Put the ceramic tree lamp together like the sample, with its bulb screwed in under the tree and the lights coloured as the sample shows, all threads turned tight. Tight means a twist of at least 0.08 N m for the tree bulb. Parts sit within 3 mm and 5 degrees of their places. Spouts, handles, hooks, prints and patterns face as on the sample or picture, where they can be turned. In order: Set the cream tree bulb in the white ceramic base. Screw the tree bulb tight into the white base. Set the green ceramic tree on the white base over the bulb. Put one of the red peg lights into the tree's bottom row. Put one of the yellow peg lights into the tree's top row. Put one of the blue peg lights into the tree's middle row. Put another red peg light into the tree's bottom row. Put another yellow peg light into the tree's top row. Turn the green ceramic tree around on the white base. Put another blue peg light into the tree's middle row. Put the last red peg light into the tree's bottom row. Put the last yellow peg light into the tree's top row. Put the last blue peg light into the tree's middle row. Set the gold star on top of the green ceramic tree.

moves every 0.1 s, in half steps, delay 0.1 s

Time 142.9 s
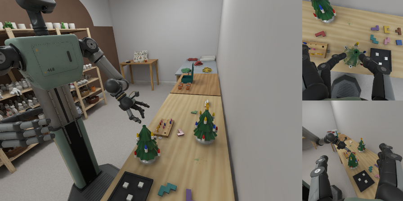C525 R417549337571511569569504428126t500425645i523574647m500574647r477574647e302545333 L480605421558580483472500404031t500525645i523398629m500476646r477399630e435585519

L553542582500486502500t500499500m500501500
L550542580500488502500t500496500m500504500
L550544580500488502500
L550546580500488502500t500496500m500504500
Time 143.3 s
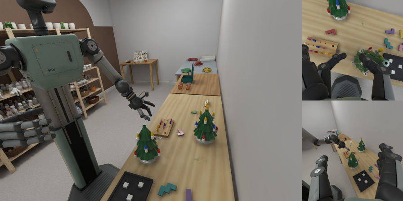C525 R417549337571511569569504428126t500425645i523574647m500574647r477574647e302545333 L492614438557581489481499402028t500523645i523398629m500478646r477399630e427587529

L550546578500490502500m500503499r500499499
L550546578500490502500t500491497i500501502m500514495r500501501
L550546578500488502500t500499500i500499500m500501500r500499498
L550546578500488502500t500494498i500502502m500508498r500499499
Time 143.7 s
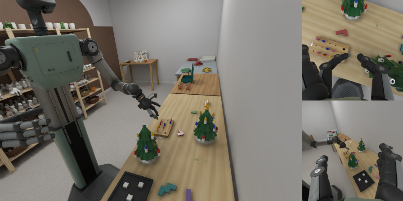C525 R417549337572511569569504428126t500425645i523574647m500574647r477574647e302545333 L503625455556583493489499401014t500518644i523398629m500487644r477400631e417591532

L548548579500490502500t500502502i500500499m500495503r500498498e480506503
L548548579500490502500r500496496e487504505
L548548581500490502500r500496496e491504498
L546550579500490502500i500498498
